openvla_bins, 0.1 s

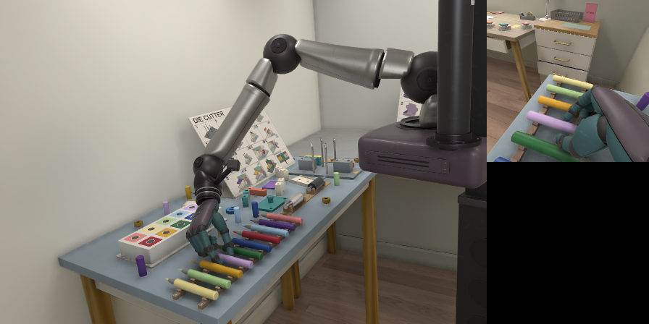R -42 210 821, 50 85 -14, -58 21 -79, 13, tips 15 27 125, 15 66 125, 6 44 74, -10 40 66, -22 39 60. Base. Camera 420, -11 -96 -25

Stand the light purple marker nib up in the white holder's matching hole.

128 128 128 128 128 128 21 128 134 128 128 124 128 128 128 128 128 128 128 128 128 128 128 128 128
